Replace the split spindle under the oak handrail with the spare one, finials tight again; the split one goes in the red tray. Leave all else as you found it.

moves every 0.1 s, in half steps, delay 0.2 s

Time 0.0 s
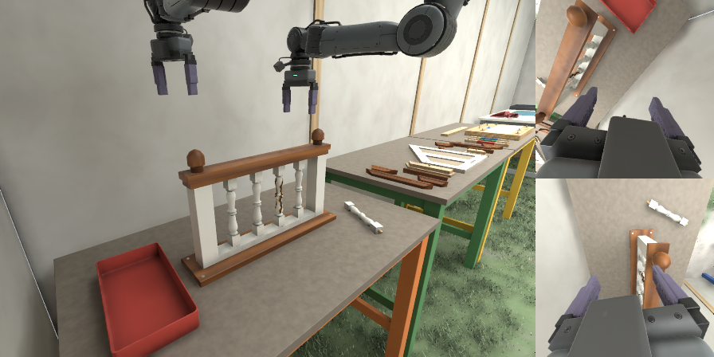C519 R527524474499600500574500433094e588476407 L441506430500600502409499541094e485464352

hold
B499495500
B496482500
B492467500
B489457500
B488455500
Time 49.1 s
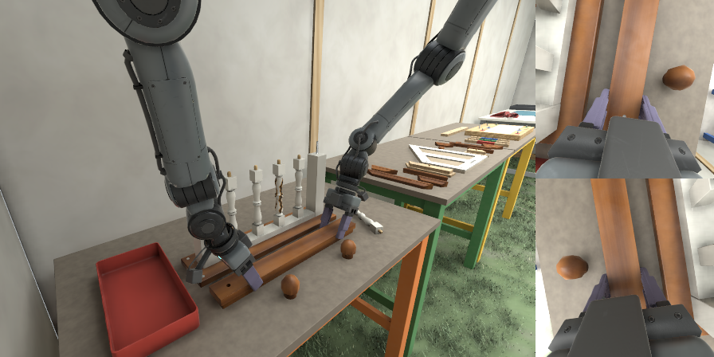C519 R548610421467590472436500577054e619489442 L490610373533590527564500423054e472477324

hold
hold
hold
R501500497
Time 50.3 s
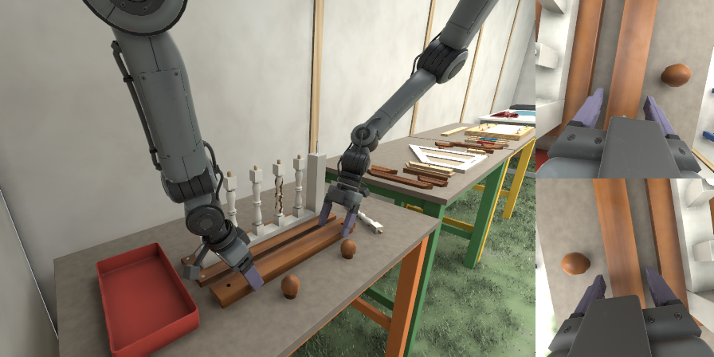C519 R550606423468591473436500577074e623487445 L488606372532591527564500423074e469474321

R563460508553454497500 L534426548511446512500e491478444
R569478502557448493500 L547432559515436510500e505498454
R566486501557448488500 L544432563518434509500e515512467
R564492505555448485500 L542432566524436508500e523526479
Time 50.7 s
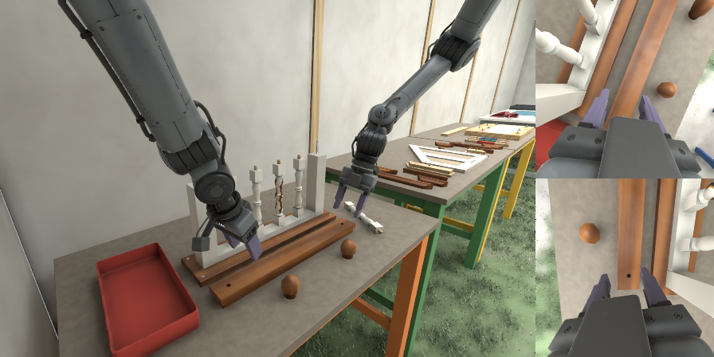C519 R562593426472596492420481556056e637479455 L490589376518591537582508443056e463464308

R563500503555448480500e468496508 L544436567528438506500e531540495
R564508502552450475500e446504501 L543440570531440504500e542556512
R563512503550452471500 L542442575533440503500e557570531
R550512505541462474500 L543446577535442502500e573580552
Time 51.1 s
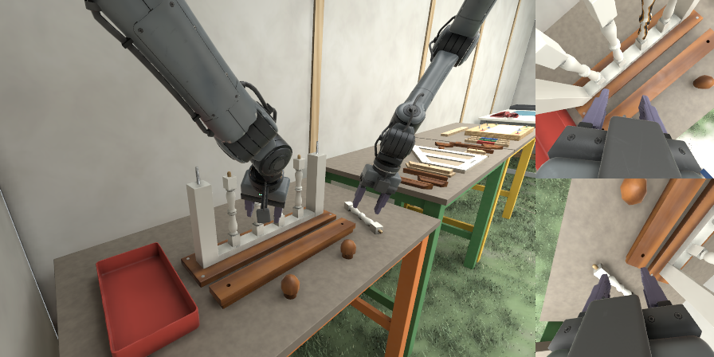C519 R576591426480595524403477510056e636477458 L500574390490584554598518490056e467469304

R536508504529474478500 L542450580538444503500e589584571
R520504503516488487500 L543454581541448501500e604580581
R506502499504496495500 L540456581543454500500
R500500500 L532464565535466502500e603552554
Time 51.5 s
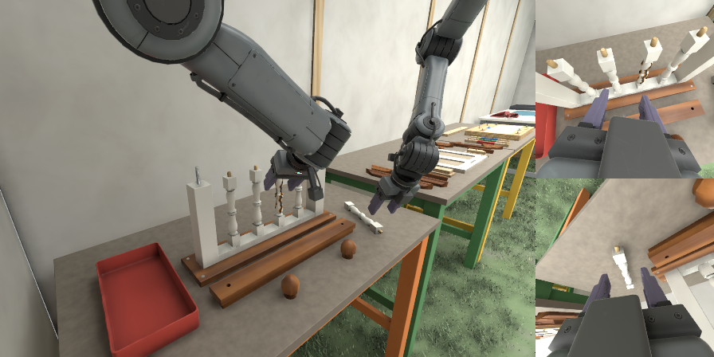C519 R587594427487587547403498477056e624479455 L508562407463568563592515537056e482485314

L521474543524476503500e582536527
L510486519513488502500e549518511
R499500498
hold
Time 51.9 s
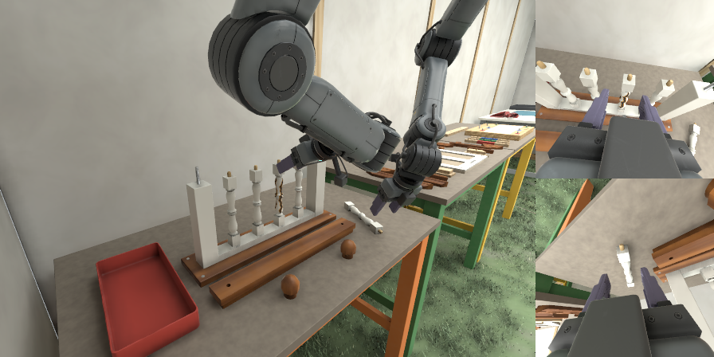C519 R588594427488587548403500476056e624480455 L515554420446552566578501563056e502496325

hold
hold
R499522503 L492508511e504502495
R497546508 L482516521e511504494
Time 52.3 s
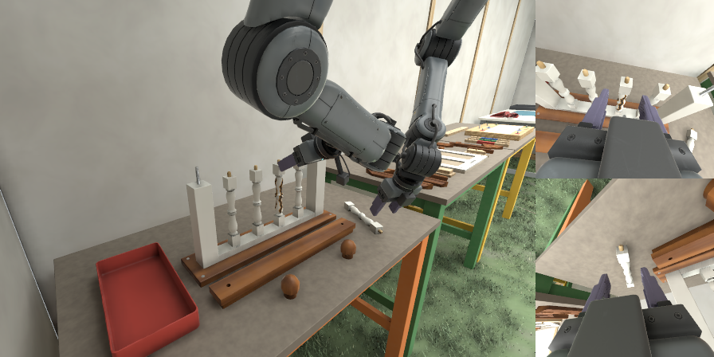C519 R588594427488587548403500476056e624480455 L516554421445550566577501564056e505497325

R497562511 L475522529
R495568516 L470526534
R494560519 L474522532
R496542518 L481516524
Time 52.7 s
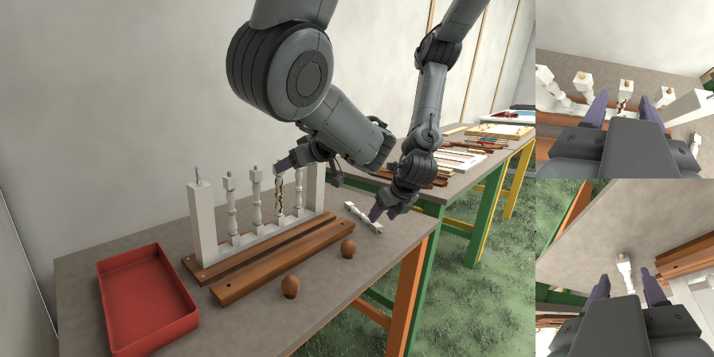C519 R588602428488587548403500476056e622483450 L512557425444550566577501564056e506497325

R499522512 L490510512
hold
hold
R500500500500500500460 L500500500
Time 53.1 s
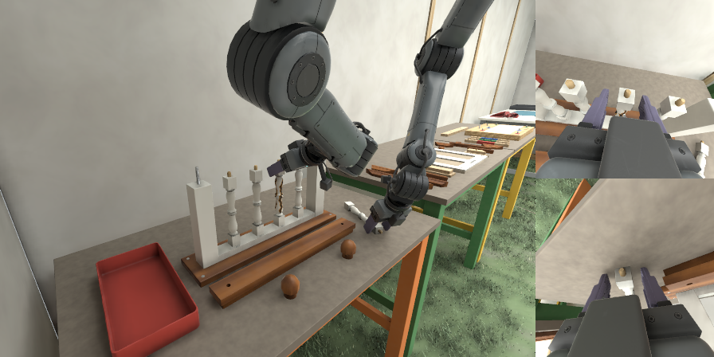C519 R587612432488587548403500476056e620487445 L508561430444550566577501564056e506497328

R500500500500500500460
R500500500500500500460
hold
R500500500500500500460
R500498500500500500470
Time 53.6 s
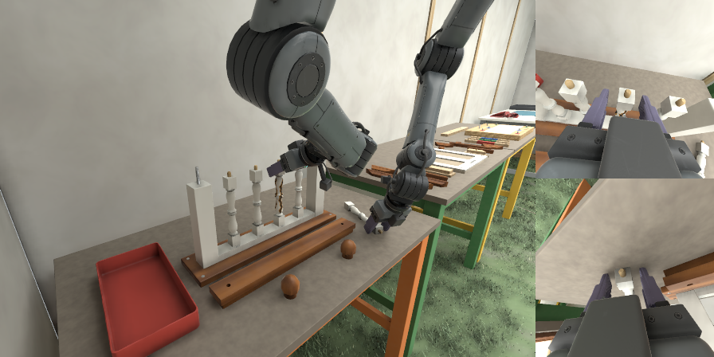C519 R587612432488587548403500476045e620487445 L508561430445550566577501564056e506497328

hold
hold
L500500500500500500460
L500500500500500500460
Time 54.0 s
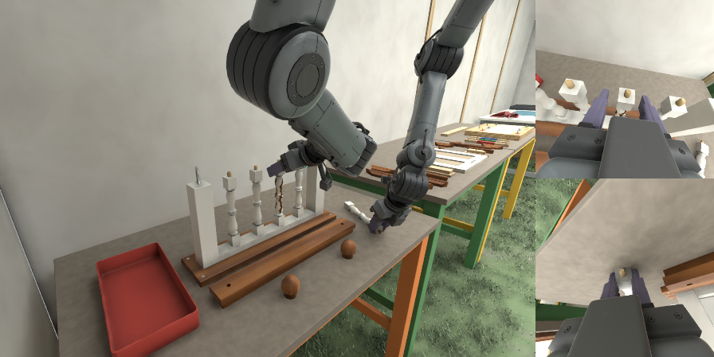C519 R587612432488587548403500476025e620487445 L508561430445550566577501564056e506497328

L500500500500500500460
hold
L500500500500500500460
L500500500500500500461
hold
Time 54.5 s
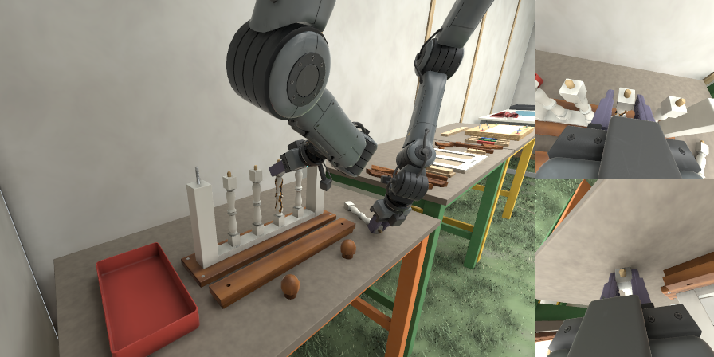C519 R587612432488587548403500476025e620487445 L508561430445550566577501564032e506497328

hold
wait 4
R500480500 L500492500
R498456501501500502500 L500482500
R495432507500508509500 L498470501
